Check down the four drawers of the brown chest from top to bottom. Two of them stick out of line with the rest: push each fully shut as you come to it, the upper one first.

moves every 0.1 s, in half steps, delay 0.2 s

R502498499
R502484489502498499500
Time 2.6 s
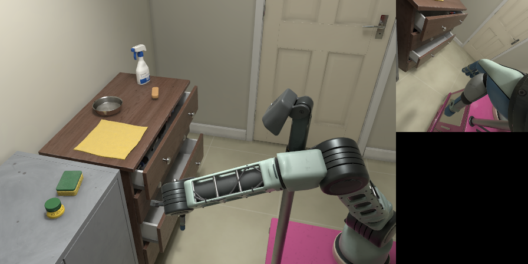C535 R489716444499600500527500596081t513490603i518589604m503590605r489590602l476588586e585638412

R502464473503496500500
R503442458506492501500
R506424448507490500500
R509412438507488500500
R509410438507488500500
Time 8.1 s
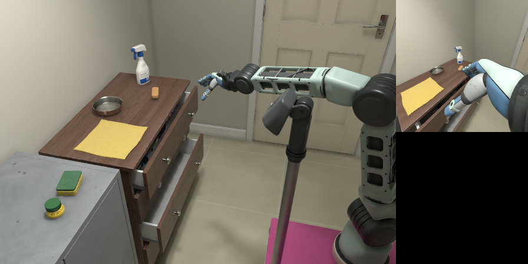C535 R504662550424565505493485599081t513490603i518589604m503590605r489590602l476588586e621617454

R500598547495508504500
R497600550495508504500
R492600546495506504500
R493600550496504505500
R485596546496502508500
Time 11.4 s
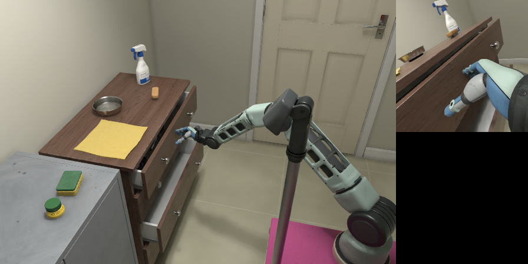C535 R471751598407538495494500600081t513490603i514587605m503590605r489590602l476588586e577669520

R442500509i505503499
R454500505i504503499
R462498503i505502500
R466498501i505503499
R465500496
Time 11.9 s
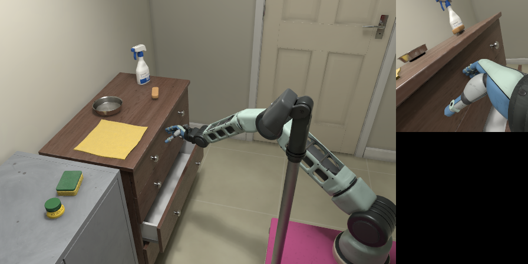C535 R460751602407538496495500600081t513490603i514587604m503590605r489590602l476588586e570677520

R467502492i509507498
Ri510509497
Ri511511497
R472504489i512512496m502501500
R491504484i514512496
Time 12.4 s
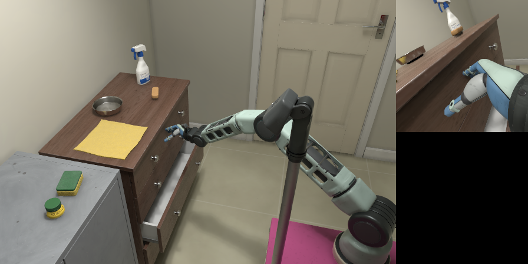C535 R459750603407538499498500600081t513490603i511583605m502589605r489590602l476588586e568678518

R513506480i514512496m502500501
R538518481i513508497
R556538481i504502499m500499500e526488518
R561562482i495496502m499499500e514500515
R561580482i493494503e506516518
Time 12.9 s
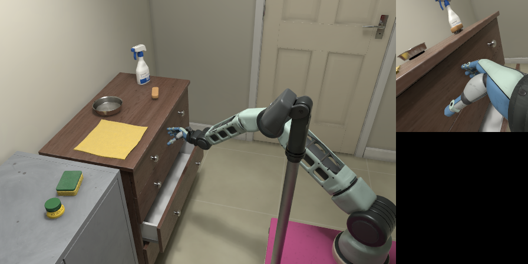C535 R464754599408538494494500600081t513490603i526596601m504590606r489590602l476588586e571676520

R558594484i493495502e498530521
R548598484
R540600487
R537604490
R533606490e484568522
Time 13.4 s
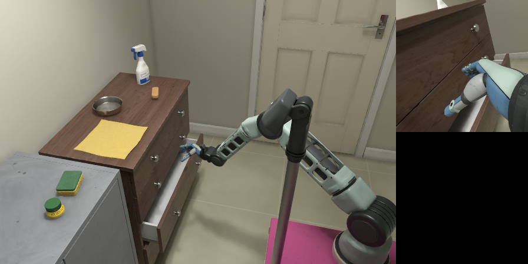C535 R479778595408538493493500600081t513490603i518589604m503589605r489590602l476588586e572681525

R528602491e482572519
R526606491e486580521
R521606492e488586521
R514606495e488592517
R506600498e490592513
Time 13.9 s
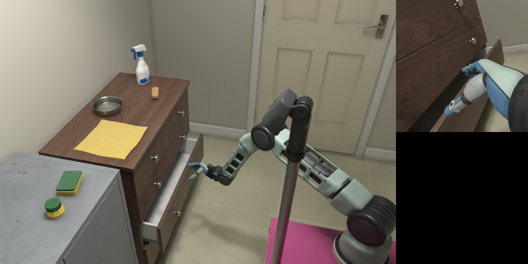C535 R487808593408538493492500600081t513489603i518589604m503589605r489590602l476588586e569700531

R496584501e490584507
R485564504
R472538506
R463516508
R456500511
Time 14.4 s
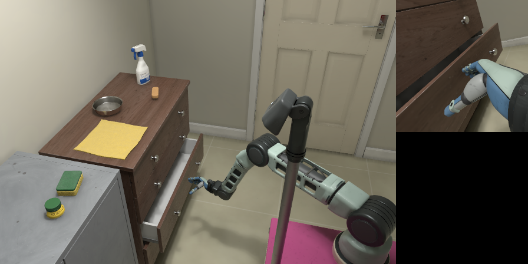C535 R486831593408537493492500600081t513489603i518589604m503589605r489590602l476588586e566722534

R451498511
R432494513
R416496515i503502500e480550480
R415494516i504501500e482556479
R419494515i505501500
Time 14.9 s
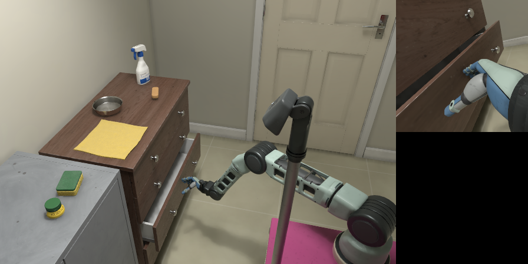C535 R474833597407538495495500600081t513489603i513589604m503589605r489590602l476588586e564731532

R432494513
R444494509i506501500
R455494506i507500500
R462492503
R464492499i508502500m501501500
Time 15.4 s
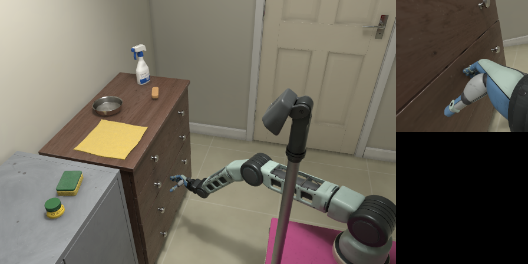C535 R459833602408538496495500600081t513489603i513589604m503589605r489590602l476588586e560743528

Ri509505499
Ri510507498m501502499
Ri511508498m501502499
R470494493i512508497m501502499
R496492485i513509497
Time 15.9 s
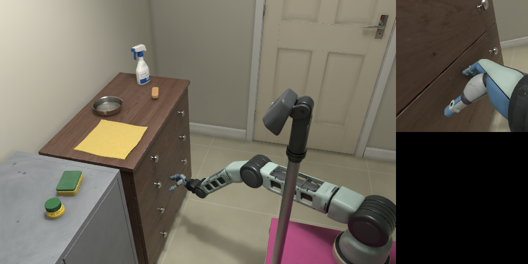C535 R459833603408538500499499600081t513489603i513584605m503589605r489590602l476588586e559745527

R530488477i513509497m500500501
R570480473i512505498e519426526
R594476472i498501500e521410524
R600466473i494497501m500499500e525408524
R594462475i493496502e527416520
